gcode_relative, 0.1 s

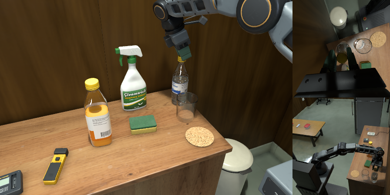R 141 -579 224, -39 7 -92, 16 99 0, 30. Camera 546 109 550, -28 -78 -55, -94 35 -2

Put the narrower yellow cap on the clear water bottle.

G91 G1 X0.0 Y0.3 Z1.5 A-0.2 B0.0 C-3.6 S45.4
